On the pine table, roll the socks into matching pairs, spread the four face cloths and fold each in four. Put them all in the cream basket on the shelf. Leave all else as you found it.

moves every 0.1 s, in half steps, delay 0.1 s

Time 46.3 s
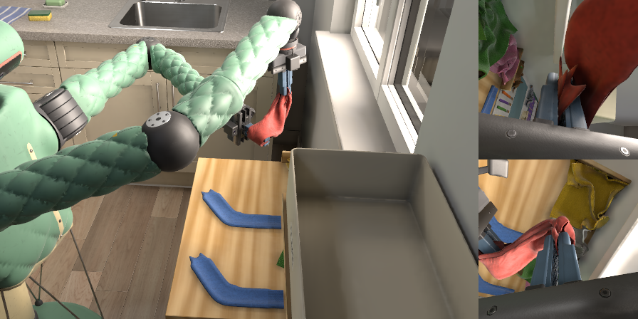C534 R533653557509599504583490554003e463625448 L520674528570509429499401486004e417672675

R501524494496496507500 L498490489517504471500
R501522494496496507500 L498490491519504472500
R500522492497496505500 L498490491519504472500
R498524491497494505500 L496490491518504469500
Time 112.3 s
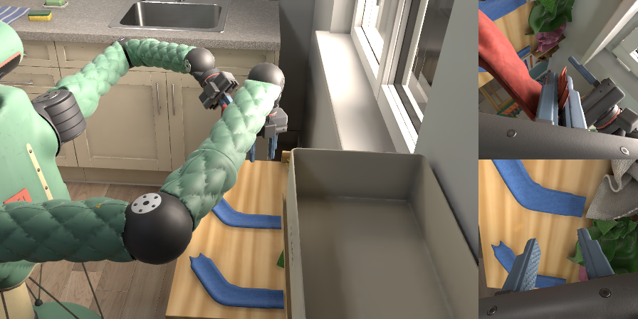C534 R516678514500600500595500532044e463635399 L501668547554543428555417491003e394675680

L513486497523512454500
L513488497525510457500
L515488499525510457500
L515488499525510457500
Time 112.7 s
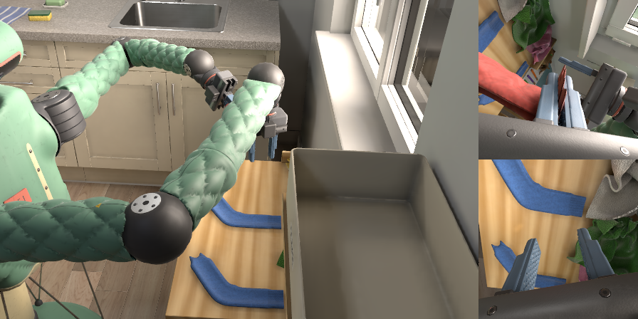C534 R515678514500600500595500532044e463635399 L504666547560538430528408474003e394674680

L513486499525510457500
L513486499525512457500e507502498
L511486497525512457500e509502496
L511488498524510459500e507504498
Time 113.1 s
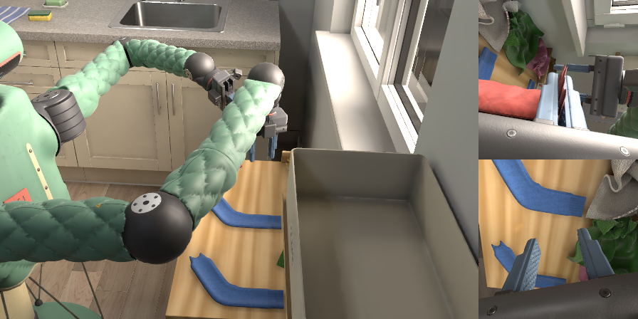C534 R515678514500600500595500532044e463635399 L508664547565531431496410456003e395674680

L509490498525510457500e505500497
L507490498525510455500
L502490499524510461500
L500492498514506475500
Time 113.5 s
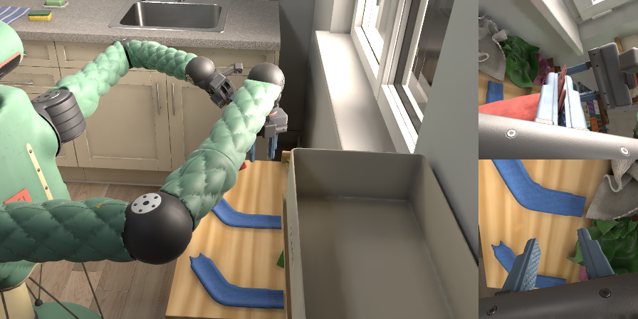C534 R516678514500600500595500532044e463635399 L510662547569523431467426442003e395675680

hold
hold
hold
hold
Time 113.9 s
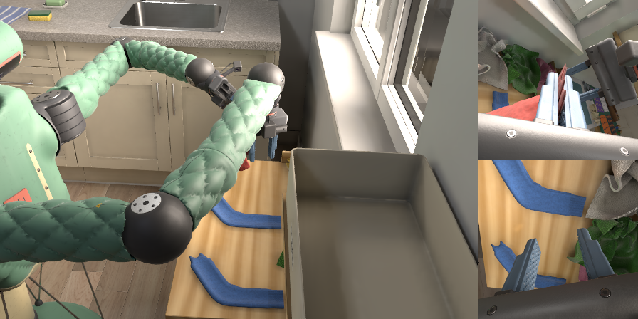C534 R516678514500600500595500532044e463635399 L510662547569520431460431440003e394674680

hold
hold
hold
hold
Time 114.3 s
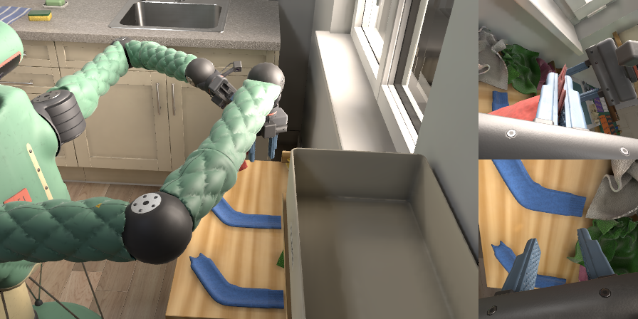C534 R516678514500600500595500532044e463635399 L510662547569520431460431440003e394674680

hold
hold
hold
hold
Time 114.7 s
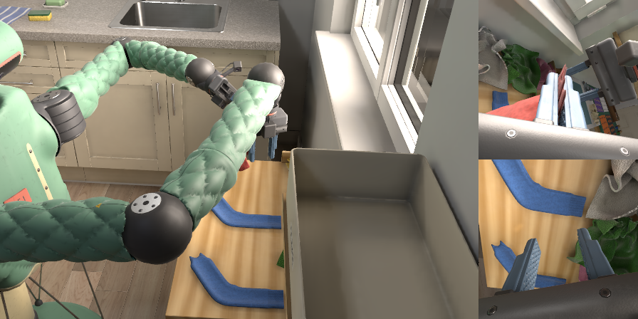C534 R516678514500600500595500532044e463635399 L510662547569520431460431440003e394674680

hold
hold
hold
hold
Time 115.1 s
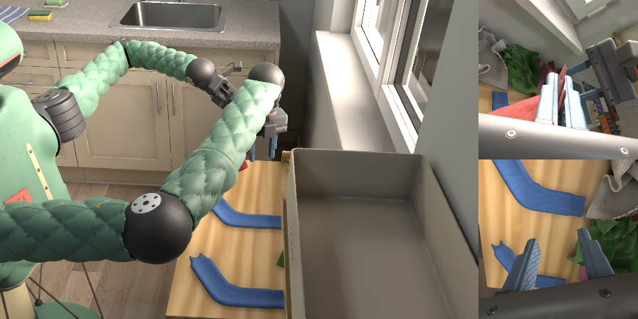C534 R516678514500600500595500532044e463635399 L510662547569520431460431440003e394674680

hold
hold
hold
hold
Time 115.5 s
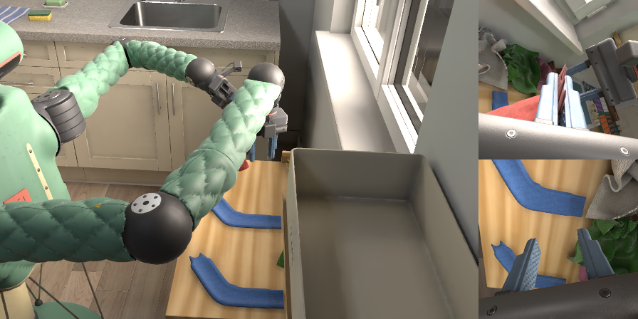C534 R516678514500600500595500532044e463635399 L510662547569520431460431440003e394674680

hold
hold
hold
hold
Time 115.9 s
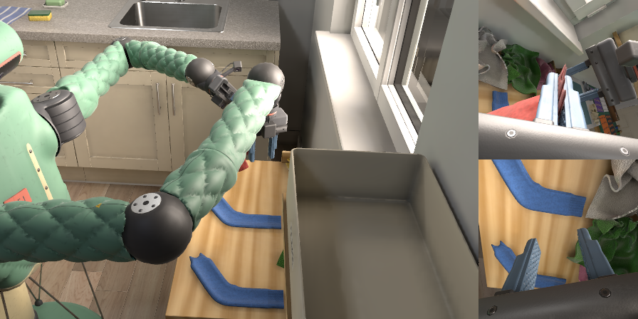C534 R516678514500600500595500532044e463635399 L510662547569520431460431440003e394674680

hold
hold
R498498501513496505505 L498488500506502491500
R499500506524494512511 L498480501513504482500
